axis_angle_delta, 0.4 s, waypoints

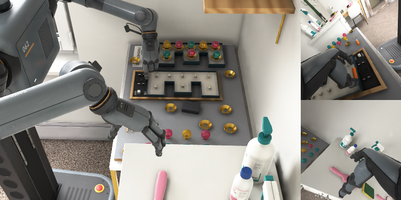R 450 -241 1163, -1 -1 -100, 100 1 -1, 96, tips 17 -13 122, 29 106 123, 6 107 125, -18 107 121. L 374 346 852, 0 0 -100, -25 97 0, 29, tips 16 -14 123, 26 -74 125, 6 -45 64, -14 -43 56. Camera 586 -766 1850, -13 68 -72, 99 15 -3

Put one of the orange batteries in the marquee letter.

right position: 0.0 0.0 0.0; rotation: -0.01 0.01 1.00 0.3; thumb: 0.0 0.0 0.0; index: 0.0 0.0 0.0; middle: 0.0 0.0 0.0; ring: 0.0 0.0 0.0
left position: -0.4 -0.1 -0.3; rotation: 0.66 0.03 -0.75 0.5; gripper: 1.4; thumb: 0.2 -1.1 -0.1; index: -0.1 1.0 -0.2; middle: 0.0 0.1 0.1; ring: 0.0 0.0 0.0
